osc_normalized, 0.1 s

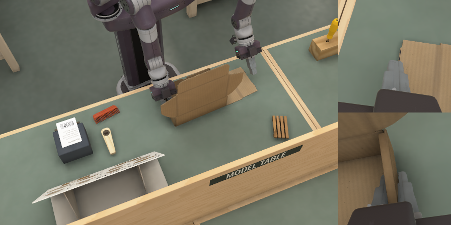R 476 -128 30, 58 -3 -81, -5 -100 1, 13. L 479 267 54, 60 -1 -80, -5 -100 -2, 0. Base. Camera 1253 -465 1380, -49 21 -85, 46 89 -4

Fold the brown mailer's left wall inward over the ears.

[0.002, 0.002, -0.001, 0.000, 0.000, 0.000, 1.00, 0.002, 0.001, -0.051, 0.000, 0.000, 0.000, 1.00, 0.000, 0.000, 0.000]
